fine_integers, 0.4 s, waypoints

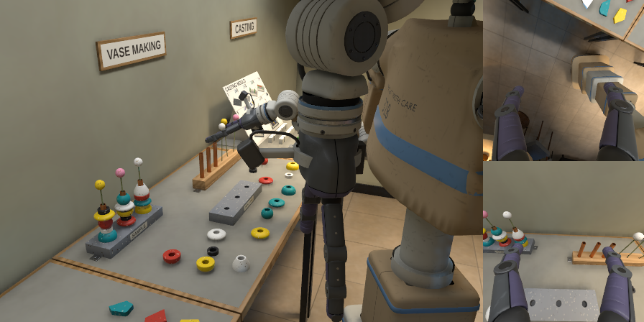R 446 -478 242, 81 -38 -44, -42 -91 1, 126, tips 0 -74 146, 0 74 147. L 323 368 371, 0 0 -100, 0 -100 0, 126, tips 0 75 146, 0 -74 147. Base. Camera 418 744 640, -3 -93 -38, -100 3 -1
44560,-47765,24215,24334,-5242,15082,12610,0,-7448,14608,0,7372,14670,32323,36752,37089,31405,16,-33,12610,0,7457,14601,0,-7409,14653,0,0,0

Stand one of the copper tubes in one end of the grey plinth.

43849,-48515,23595,24392,-5734,14671,12610,0,-7436,14613,0,7360,14675,32346,36767,37102,31409,15,-26,12610,0,7458,14600,0,-7410,14652,2,23,2
